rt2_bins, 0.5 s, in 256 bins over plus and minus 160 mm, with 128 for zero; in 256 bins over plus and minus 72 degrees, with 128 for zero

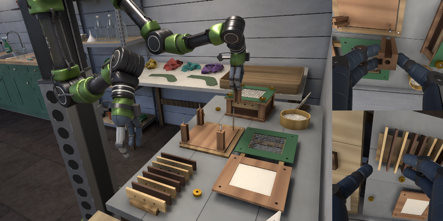R 401 -400 203, 0 0 -100, -8 100 0, 45, tips 0 -31 145, 12 31 146, -12 31 146. L 667 71 228, -1 -3 -100, 23 97 -3, 20, tips 0 19 145, 12 -18 146, -12 -18 146. Base. Camera 715 -913 565, -32 86 -40, 95 31 -10

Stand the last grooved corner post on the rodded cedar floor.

0 128 128 128 128 128 128 164 128 128 128 128 128 128 128 128 128 127 130 113 130 128 129 245 128 128 128 128 128 128 128 128 128 128 128 128
